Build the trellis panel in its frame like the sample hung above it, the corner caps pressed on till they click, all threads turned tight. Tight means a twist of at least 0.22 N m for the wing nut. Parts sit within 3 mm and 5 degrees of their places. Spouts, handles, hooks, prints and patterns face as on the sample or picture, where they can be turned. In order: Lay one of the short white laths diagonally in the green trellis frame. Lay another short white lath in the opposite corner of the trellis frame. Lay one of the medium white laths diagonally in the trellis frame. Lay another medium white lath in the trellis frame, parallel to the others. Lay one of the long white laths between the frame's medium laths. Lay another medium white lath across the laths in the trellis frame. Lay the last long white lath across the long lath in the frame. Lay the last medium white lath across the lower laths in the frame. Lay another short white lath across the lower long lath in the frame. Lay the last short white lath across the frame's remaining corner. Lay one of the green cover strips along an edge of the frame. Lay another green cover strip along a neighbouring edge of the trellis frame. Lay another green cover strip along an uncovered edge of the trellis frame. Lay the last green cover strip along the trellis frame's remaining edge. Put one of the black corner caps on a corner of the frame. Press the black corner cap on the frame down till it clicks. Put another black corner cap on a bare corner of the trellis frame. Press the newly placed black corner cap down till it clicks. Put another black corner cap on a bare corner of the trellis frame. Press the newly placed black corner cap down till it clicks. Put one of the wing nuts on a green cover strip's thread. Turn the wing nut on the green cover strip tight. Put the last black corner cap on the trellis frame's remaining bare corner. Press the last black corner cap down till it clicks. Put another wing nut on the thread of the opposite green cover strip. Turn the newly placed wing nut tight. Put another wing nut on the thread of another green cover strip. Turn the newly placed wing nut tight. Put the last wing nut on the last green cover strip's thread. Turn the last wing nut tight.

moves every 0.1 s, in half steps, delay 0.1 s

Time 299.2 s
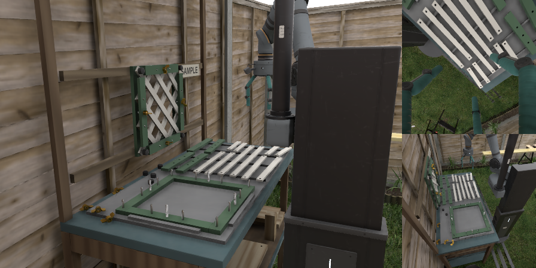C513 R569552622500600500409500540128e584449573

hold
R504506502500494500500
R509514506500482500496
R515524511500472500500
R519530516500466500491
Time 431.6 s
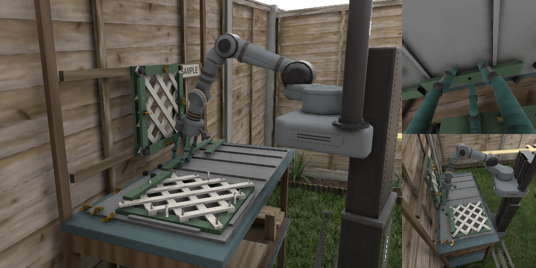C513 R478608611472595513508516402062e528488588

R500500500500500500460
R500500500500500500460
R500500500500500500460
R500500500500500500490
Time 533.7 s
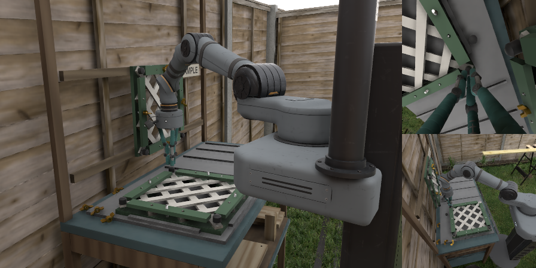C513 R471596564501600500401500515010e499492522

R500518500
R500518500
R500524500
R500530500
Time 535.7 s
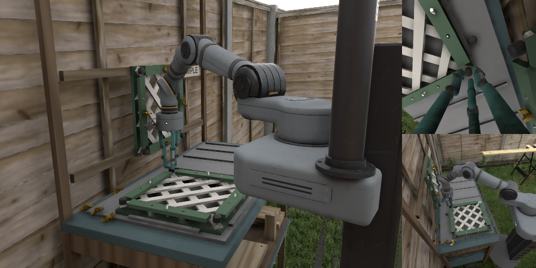C513 R471598564499600500401499514029e499493523

R500508500
R500508500
R500508500
R500506500
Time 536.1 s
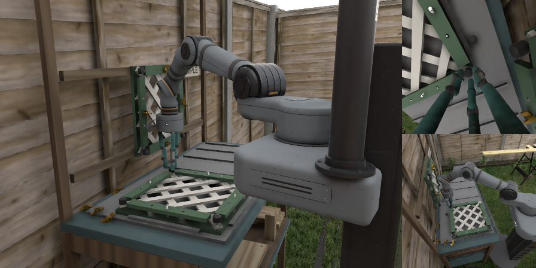C513 R471599564499600500401499514029e499493523

hold
hold
R500500500500500500471
hold
hold
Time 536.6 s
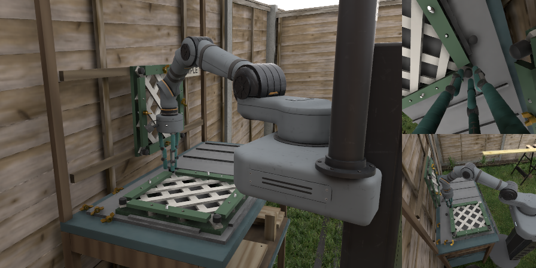C513 R471599564499600500401500514026e499494523

hold
hold
hold
hold
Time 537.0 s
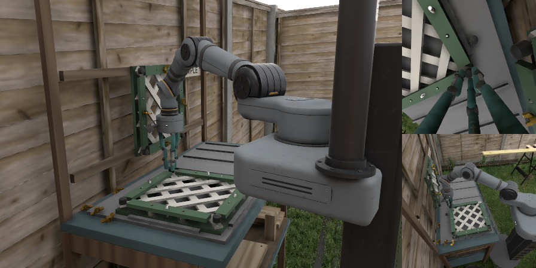C513 R471599564500600499401500514022e499494523

hold
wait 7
R498498501
R498496501
hold
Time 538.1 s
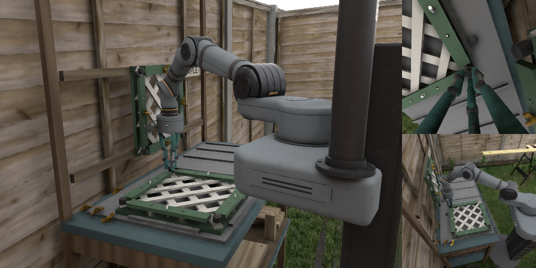C513 R471599564500600499401500514021e499494523

hold
R500496503
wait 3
R501498502
R501500502502500499510
R500500500500502500506
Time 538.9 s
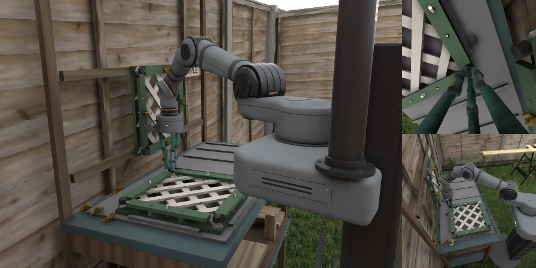C513 R471599564499600499401500514021e499494523

hold
R500502500500500500500
R500502500
hold
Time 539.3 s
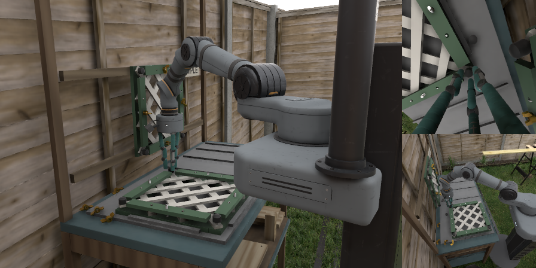C513 R471599564499600500401499515028e499494523

hold
hold
R500488500
R498474494502498499500
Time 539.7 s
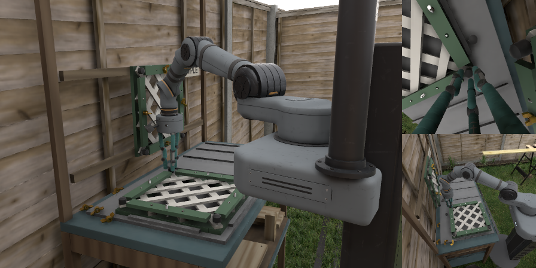C513 R471599564499600500401499515028e499494523

R496464474507492500500
R489460451513484501508
R484470430517476500500
R483486419522474499519
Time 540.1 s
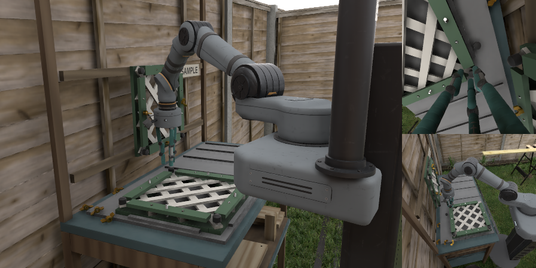C513 R469592557499600507400498506030e498483517

R483496416522474496500
R482498417522472496514
R479498426519474496500
R478498432516478495500
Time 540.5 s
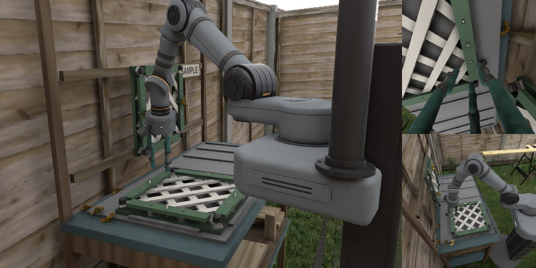C513 R465590539496597524401500485054e492470500

R479498436517480493504
R475496432520480493500e462504394
R473496428521478492500
R470496421525476490500
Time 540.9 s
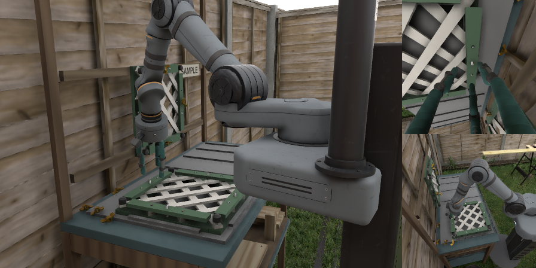C513 R459590525495593535405506469059e484468482

R464494423526476488500
R460494428526476488500
R455494429526476488500
R454496427527476486500
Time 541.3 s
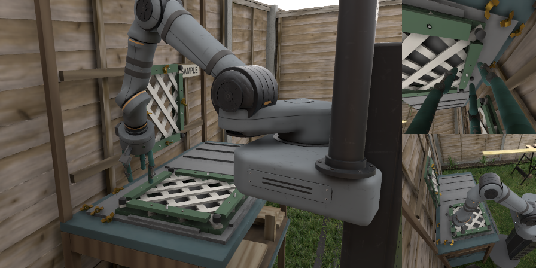C513 R451588507494586551414521454059e478472457

R451494426525476484500
R448494429525478484500
R445496431525480484500
R442496431524480482500
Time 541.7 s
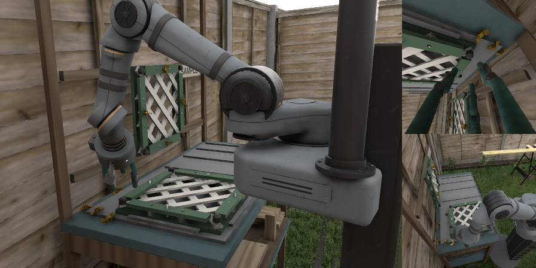C513 R440587492493575566426540446059e469477438

R442494434524480482500
R440496435524480482500
R442504444523482484500
R450522469519486486500
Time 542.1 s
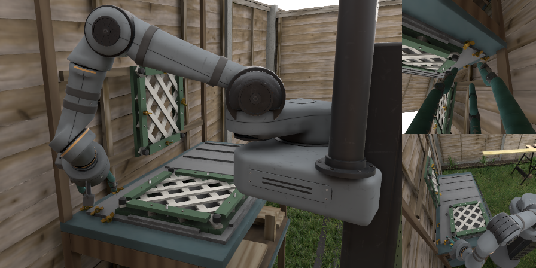C513 R427586477492563577441560445059e461486420

R462538498515490489500
R476544522508494494500
R489542533
R495540534
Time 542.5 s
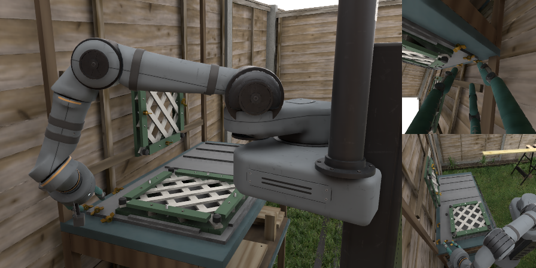C513 R420594477492556583449569448059e455500416

R496536532
R496528525
R499518518
R499508508
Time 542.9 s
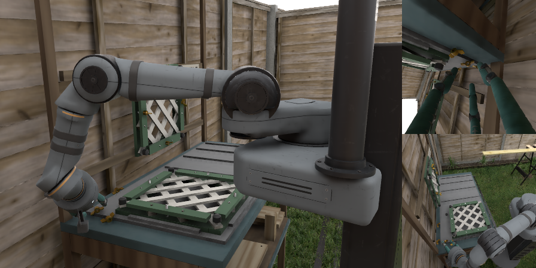C513 R419601483491556582449568448059e453507421

R500502503
hold
hold
hold
R500502500504500499500
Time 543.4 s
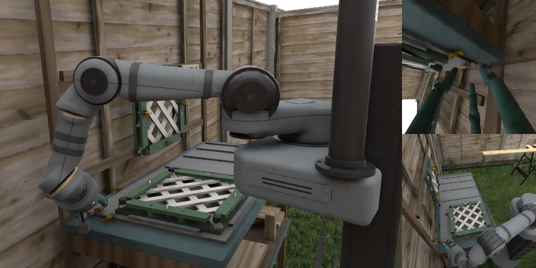C513 R419602484491556582449568448059e453508422

R500504503510498500500
R498510511
R500514520503500500500
R499514526
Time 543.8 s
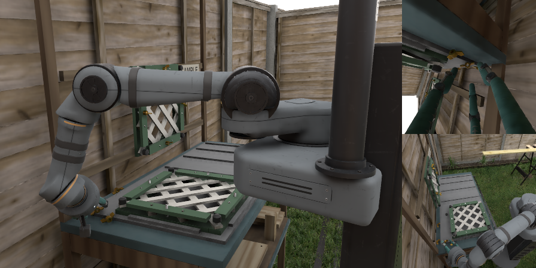C513 R419604486490552585449571451059e452512422

R498514524
R497512520
R497508512
R499504506
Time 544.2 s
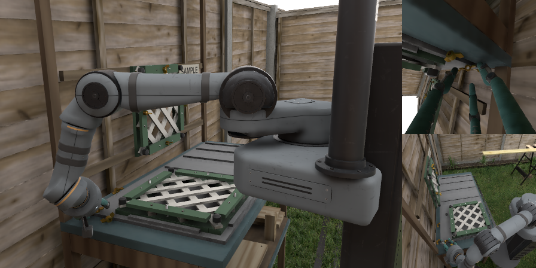C513 R419606491490552585449571451059e452515426

R501502504
hold
R501502504502500499486
hold
hold
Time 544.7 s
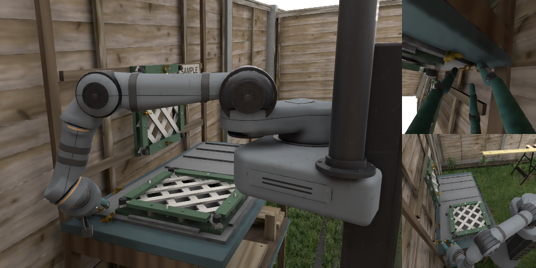C513 R418606491490552585449571451059e452515426

hold
hold
hold
R499498498500500500493
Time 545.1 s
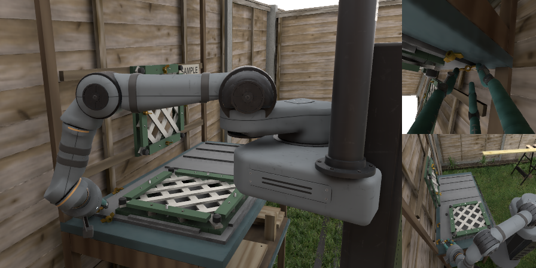C513 R419607491490552585449571451050e452516426

R500500500500500500504
R500500500
hold
hold
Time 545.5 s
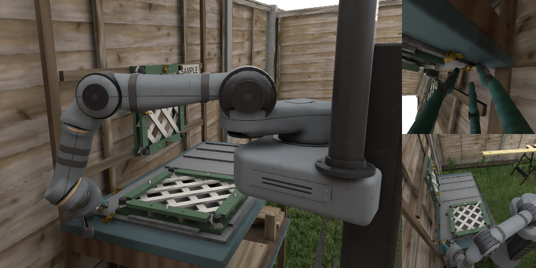C513 R419607491490552585449571451049e452516426

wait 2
R501490492
R503476483
R505458469
R507444458
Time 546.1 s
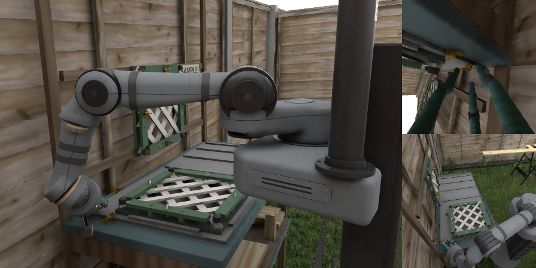C513 R419604489490552585449571451049e452513425

R504434450500502500500
R506434454499504498500
R513448471493512500500
R520466493485520503500
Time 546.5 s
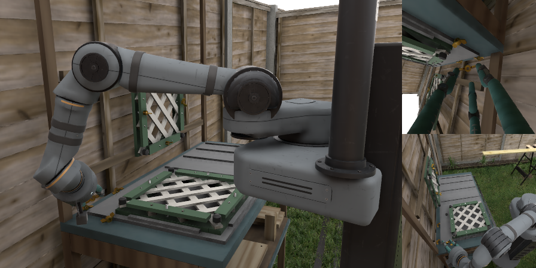C513 R420591480490553585449571450049e455500417

R524484512480526502500
R522496524478528504500
R522502526478528504500
R522502526476528505500
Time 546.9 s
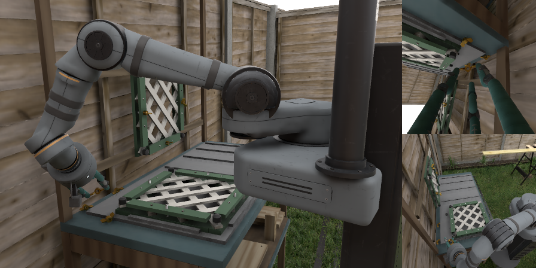C513 R425586481503563577439562451049e456491422

R522502526478528506500
R522502526476528508500
R520502525476526508500
R520502525476526508500
